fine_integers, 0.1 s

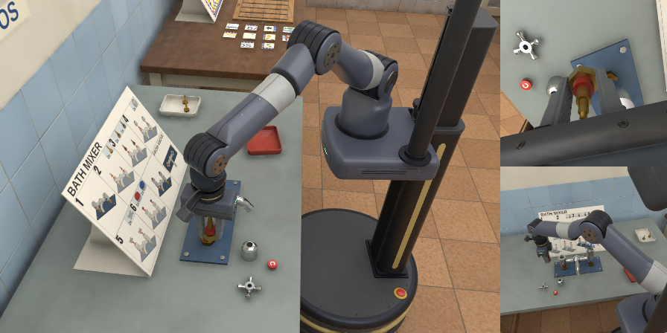R 496 458 961, 0 0 -100, 98 -21 0, 29. Base. Camera 430 1111 1732, -2 -75 -66, -100 1 2
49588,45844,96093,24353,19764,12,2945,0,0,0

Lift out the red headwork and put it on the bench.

49046,48311,93285,28423,13443,2,0,3,0,-1
